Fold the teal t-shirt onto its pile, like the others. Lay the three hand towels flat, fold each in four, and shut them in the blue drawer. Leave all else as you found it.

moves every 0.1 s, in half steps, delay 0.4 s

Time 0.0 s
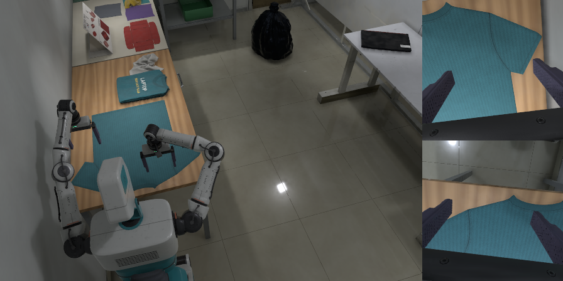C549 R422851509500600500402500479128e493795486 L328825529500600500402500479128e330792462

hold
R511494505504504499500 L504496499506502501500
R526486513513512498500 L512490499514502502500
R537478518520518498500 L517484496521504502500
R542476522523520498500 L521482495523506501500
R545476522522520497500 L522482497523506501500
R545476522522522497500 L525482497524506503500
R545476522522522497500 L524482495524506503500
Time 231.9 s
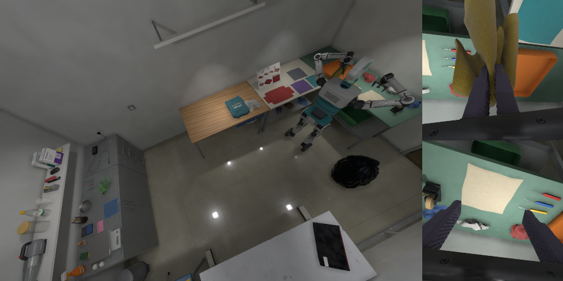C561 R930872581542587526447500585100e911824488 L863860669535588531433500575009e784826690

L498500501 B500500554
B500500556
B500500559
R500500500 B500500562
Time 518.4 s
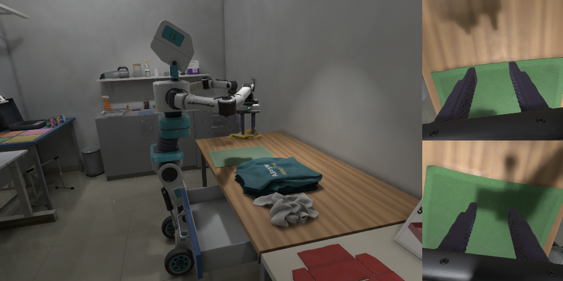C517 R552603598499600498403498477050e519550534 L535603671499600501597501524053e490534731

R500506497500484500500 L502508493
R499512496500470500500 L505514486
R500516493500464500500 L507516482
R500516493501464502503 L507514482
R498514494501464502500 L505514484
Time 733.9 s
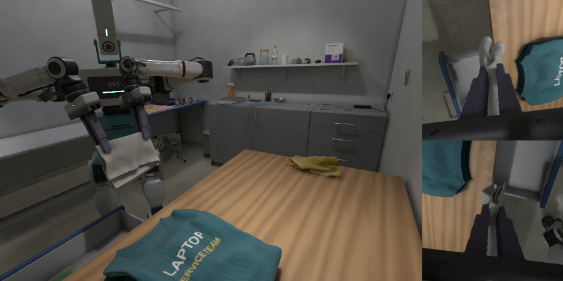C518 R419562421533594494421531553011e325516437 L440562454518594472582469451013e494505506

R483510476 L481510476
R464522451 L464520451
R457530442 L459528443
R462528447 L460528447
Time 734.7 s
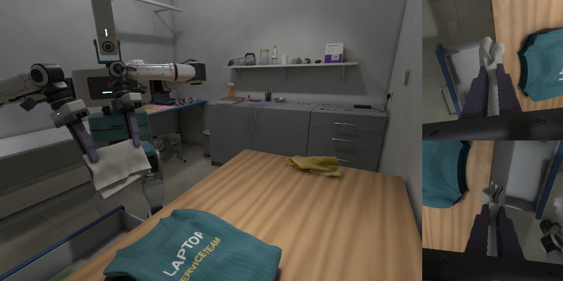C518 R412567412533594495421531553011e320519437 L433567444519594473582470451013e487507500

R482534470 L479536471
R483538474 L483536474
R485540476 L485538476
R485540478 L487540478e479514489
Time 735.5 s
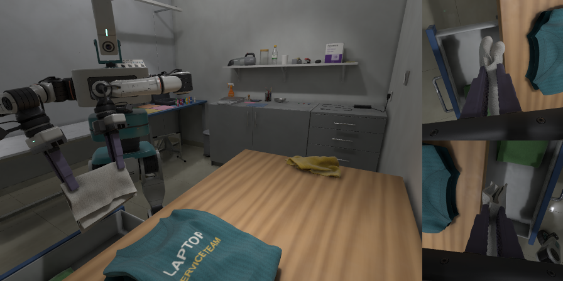C518 R402582397533594495421531553011e315526438 L423582429519594472582470451013e473515490

R504550497497502496500 L504550497497500494500
R509552495497502496500 L509552495497500494500
R511554493497502494500 L511554493497500496500
R511552493497502494500 L511550493497500496500
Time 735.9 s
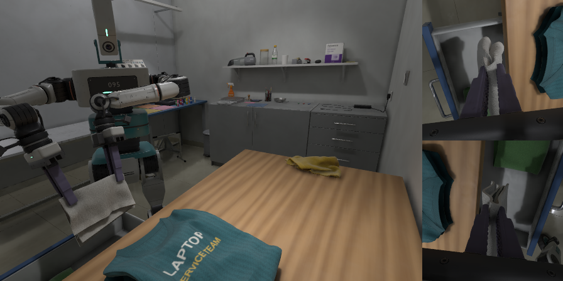C518 R401592395534594494421532552011e315531439 L422592427520594472581468451013e470520488

R506532497 L504530497
L502510500
hold
hold
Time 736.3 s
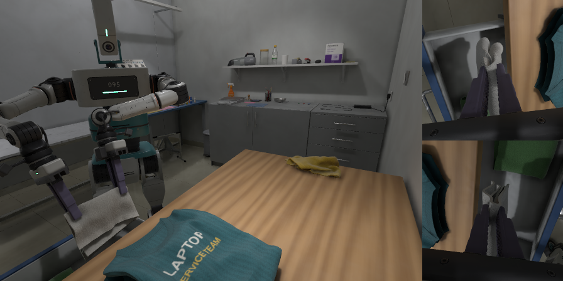C518 R403604393537592492423536552011e315536440 L424604426523592470580464452013e468526488

R500500498
hold
hold
hold
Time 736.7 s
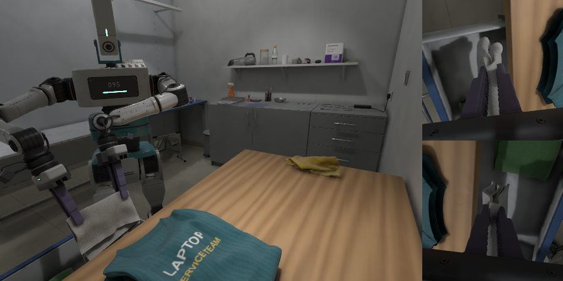C518 R403607393538592491423537552011e315538440 L424607426524592469580463453013e468528488

hold
hold
hold
hold
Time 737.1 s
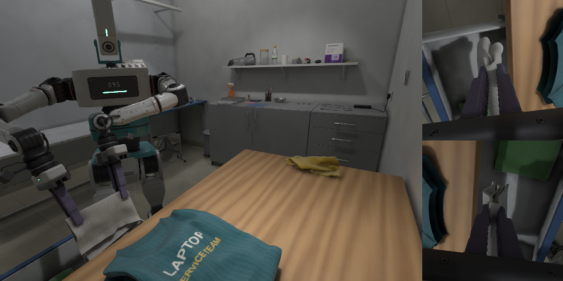C518 R403607393538592491423537552011e315538440 L424607426524592469580463453013e468528488

hold
hold
hold
hold
hold
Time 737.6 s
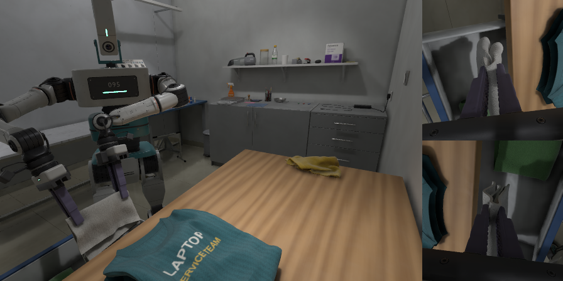C518 R403607393538592491423537552011e315538440 L424607426524592469580463453013e468528488

R511520493495500493500 L511518495495500491500e490502497
R522538488492500487500 L520538488492500485500e482512496
R524544485490502485500 L524544485490500483500e480516496
R526538485488502482500 L524538485490500483500
R524534485488502482500 L524532485490498483500
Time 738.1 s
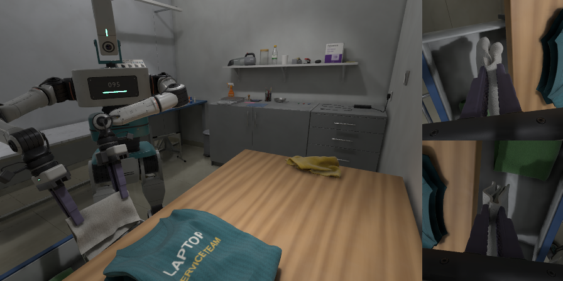C518 R403607393538592491423537552011e315538440 L424607426524592469580463453013e468528488

R522528485490502485500 L522528485490498485500
R524524485492502487500 L524524485492500487500
R524522485491502491500 L524522485495500489500
R520518486493500491500 L522518487495500491500
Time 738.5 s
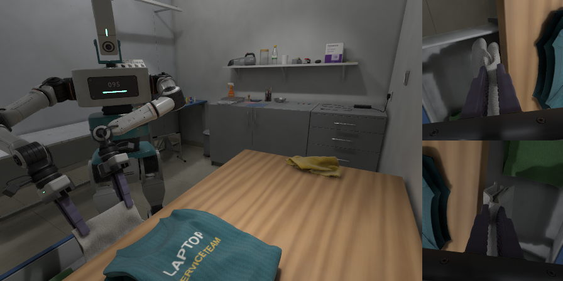C518 R409615390547587485428548549011e315545442 L429615423535586464575451456013e464531487

R515516490495500491500 L515516490495500491500
R509516495 L509518495
R502518500 L500518500
R498520502498500500500 L498518504
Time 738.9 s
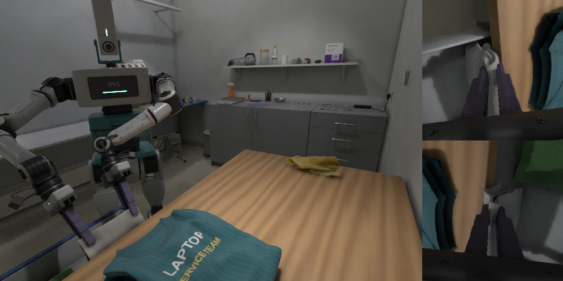C518 R414621387555581478433558547011e317550444 L434621419543581460570442459013e460535487

R494520503 L496518503
R491516505 L491518505
R487514508500500500500 L485516508500500502500
R480516512502500502500 L480514514
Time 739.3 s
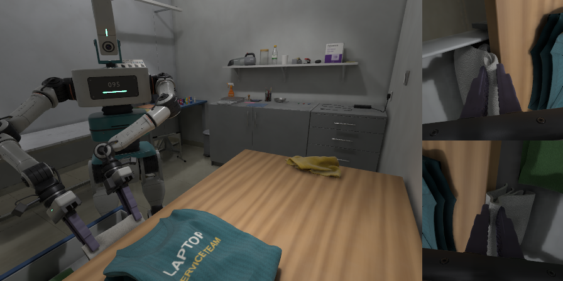C518 R416625386558578477435561546011e318553445 L436625418546578458568438460013e458538487

R476516515502500502500 L476514515502500502500
R474514515502500502500 L476514515502500502500
R476514515502500502500 L476514515502500504500
R476518515505498507500 L476518515503500506500
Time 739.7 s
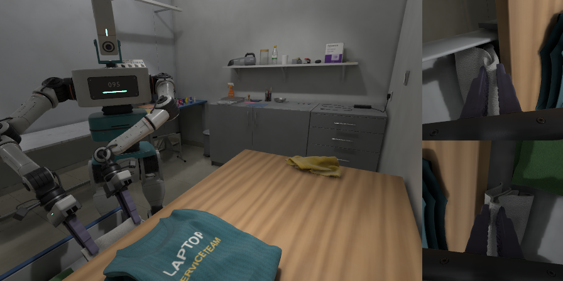C518 R414629387557579477435561545011e317554446 L434629419546578458569439461013e457541487

R478520515507498509500 L478520515507502509500
R478520513509500511500 L478520513507502511500e504502502
R478520513508500513500 L478520513507500513500e504504502
R478520513509498511500 L478520513507500513500e504506502
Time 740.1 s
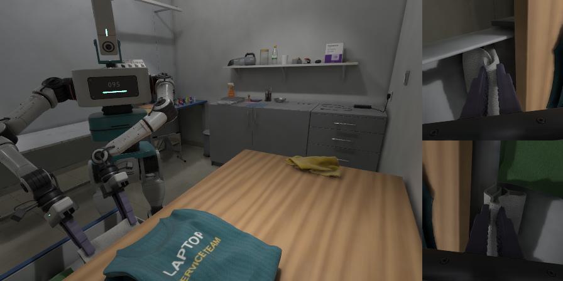C518 R408632390556580478434559546011e313555447 L429632423544580459570441460013e455543488

R478524515508498513500 L478524515508502513500
R476528515510498517500 L478528515510502517500
R476530515514498520500 L476530515512502522500
R476532513515500522500 L476532515513502522500
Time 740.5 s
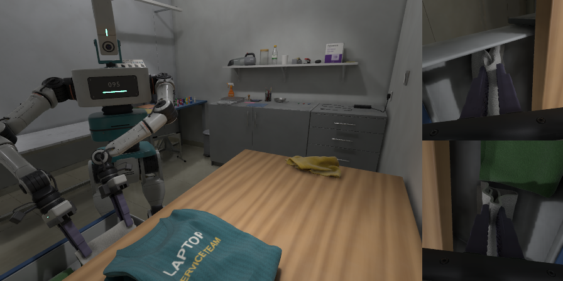C518 R404636393549585483429551549011e313554447 L424636426537585462574448457013e455545488

R478532513513498522500 L478534513513502522500
R482530512512498522500 L482532512512502522500
R485530510512500520500 L485528510512502520500
R487528508512500518500 L489526509512502518500
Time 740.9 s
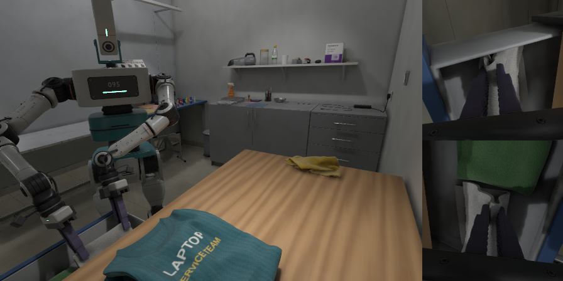C518 R398642397539591491423538551011e316554446 L419642429526591468579461453013e457547489

R489524507510498517500 L489524507510502517500
R494514503507498511500 L493516505
L498510502502500504500
hold
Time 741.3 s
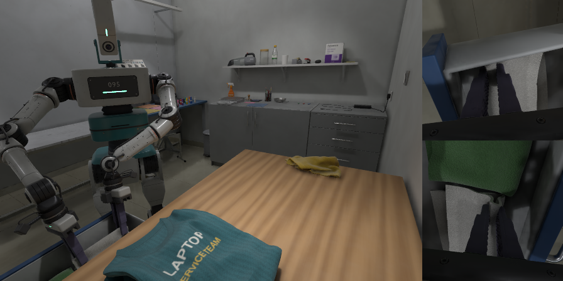C518 R394649399525597500418521553011e325555445 L415649432511597477583478449013e459552492

R498506502500500502500
hold
hold
R498504500
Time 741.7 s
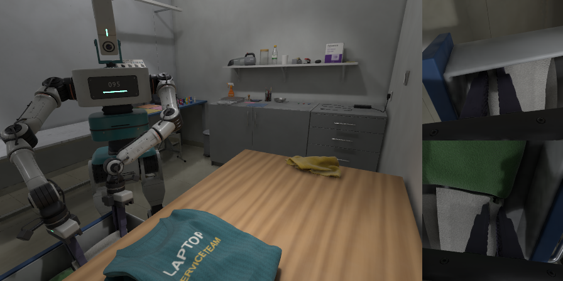C518 R393652400518598505417513554011e333556445 L413652432503598481584487447014e459554493

R498504500502500502510 L502506500502500502509
R498504498503500504500 L504506500505500505500
R500504498503500506515 L506506499505500507513
R500504496505500509500 L506506499505500507500
R502500496505500509527 L506502497505500507514
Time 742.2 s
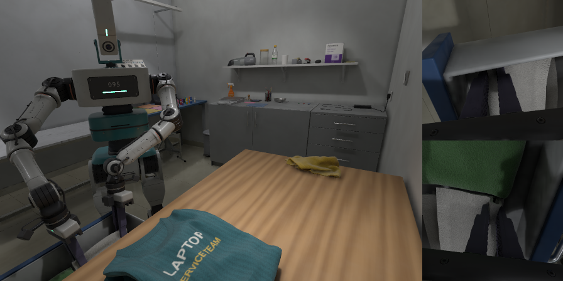C518 R393652400518598505417513554011e332556445 L413652432503598481584487447014e459554493

R506490497505500509500 L506492497505500509500
R506480497503500506500 L506482497503500506500
R506470497502500504500 L507468495503500504500
R504458497 L506456497e519472494
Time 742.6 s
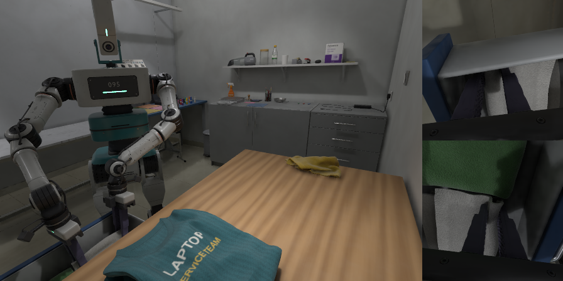C518 R393652399514599508416507554035e340555446 L414652432499599485585493447036e460554493

R505446495500500502500 L504446497e523468495
R507442495500500502503 L506442497500500500503e523466495
R509438495 L511440495502500500500
R513434495498500500504 L515436496502500498504
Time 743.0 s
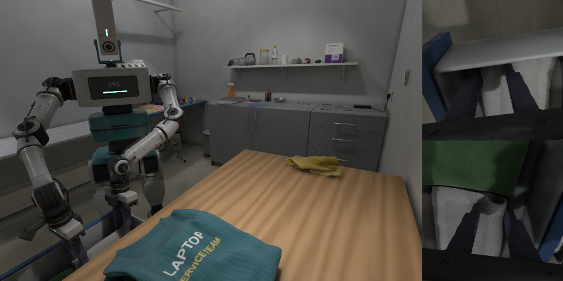C518 R395647399510599511416502554038e342552445 L416647431495599488585498447038e464551493

R515432494 L517432496502500496500
R517428492498500498500 L519426496500500496504
R519422492498500498500 L521422496500500496500
R521418492498500500503 L523418497e521450496
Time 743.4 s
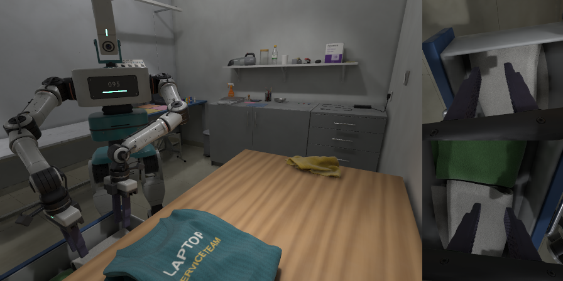C518 R396636398509599510416502554038e340547442 L417636430494599488585498447038e468545492

R525414493496500500500 L525414495502500496500
R521432494 L523432497
R508468497 L510468499500500498503
L502496500500500500500
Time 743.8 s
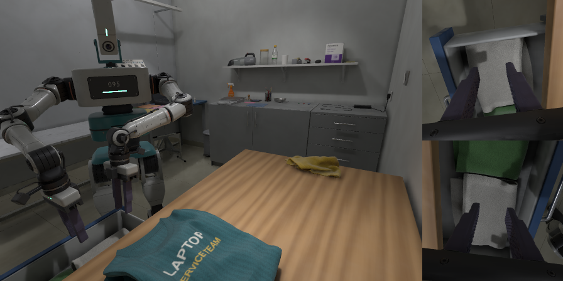C518 R400620396510599508416504554042e337539440 L421620430497599488585496447043e473537492

hold
hold
hold
R500472504496492500500 L509474507502506500500
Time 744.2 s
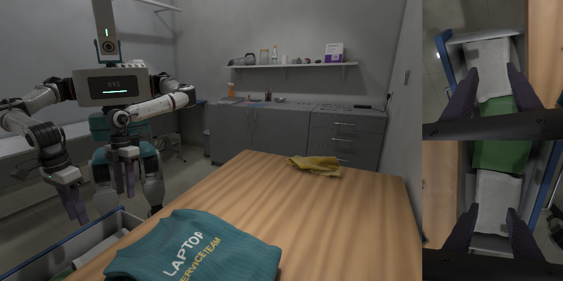C518 R403606395510599506416505554045e339533438 L425606429499599489585495447046e476529492

R501444508492484497500 L519448512502512498500
R499432510489482495500 L526438515502512498500
R496438514488482497500 L528446519502512498500
R496442516490482497500 L532452518502514498500
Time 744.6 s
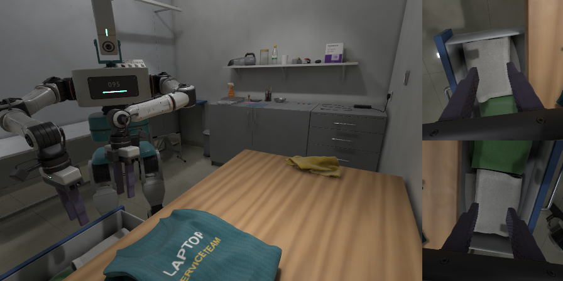C518 R403606395510599506416505553045e339533438 L425606429499599489584495446046e476529492

R496446518490482497500 L536458520504514498500
R494450519490480497500e464472500 L538462523504514500500e534474522
R493452521489478495503 L539466525504516500500
R491454525489478495500 L545468526504516498500
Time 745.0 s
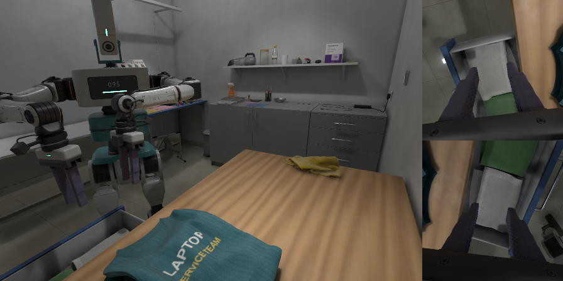C518 R403591398512599499409512540045e331527437 L431593433499600490579495438046e482523494

R488456529488478497504 L549470526502516498500
R488458533488478497500 L553472531502516498500
R486456537489478495500 L557472531504516498500
R483458538489478495500 L559472531504518498500
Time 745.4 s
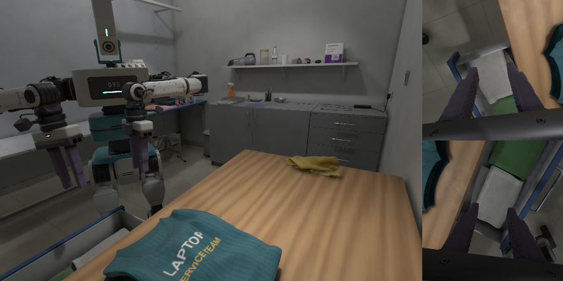C518 R402580402517598492405518525045e323522437 L440585438498600493571497429046e489518499

R481462542486476496503 L560476533504518498500
R478464546486476496500 L566480536504516497500e533486542
R476466547489478495500 L570482537504516497500
R476468551489478495500 L572484537504516498500
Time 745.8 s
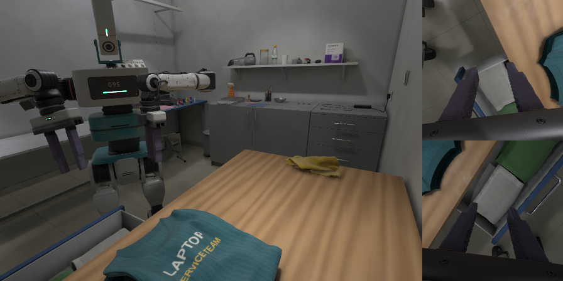C518 R398570411523596485403524504049e311518439 L453578445498600495560497420046e499515509

R475468553488478497503 L576488539504516498500
R473472557488478497500 L582490542502516498500
R473478555490478497500 L576494539502516498500
R482488536494486497500 L547498524
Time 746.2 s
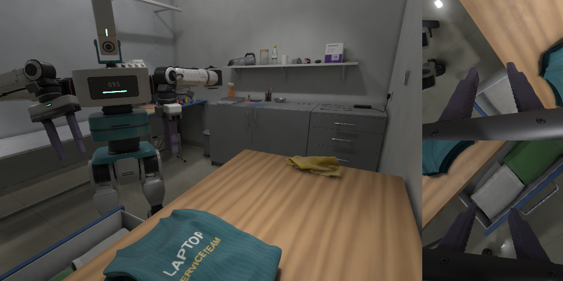C518 R394563420529594480404526487052e303517441 L466574452499600498550499414046e505514517

hold
L502502498
L500502500
hold
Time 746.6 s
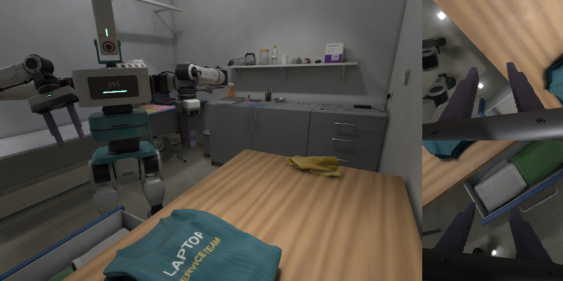C518 R388557432535591476409527469055e293516446 L483572461500600500540500408046e512514529

B499500504
B499500511
B500500519
B501500527
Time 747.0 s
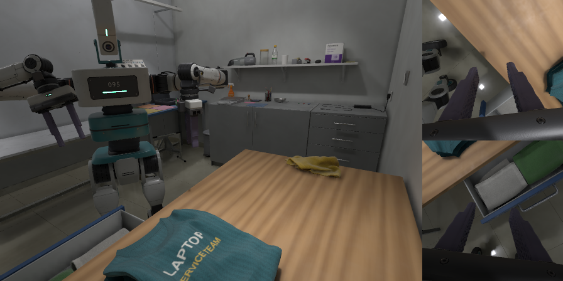C518 R388557432535591477409527468055e291516447 L483572461500600500540500408046e512515530

L502500500 B500500535
R502500500 B500500542
B500500549
B500500555
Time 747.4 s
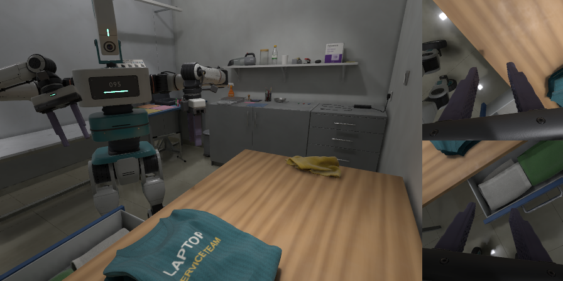C518 R392557433536591478411527465055e294516444 L487572466500600500544500410046e513515534

B500500561
L500500502 B500500566
B500500570
R502500500 B500500574
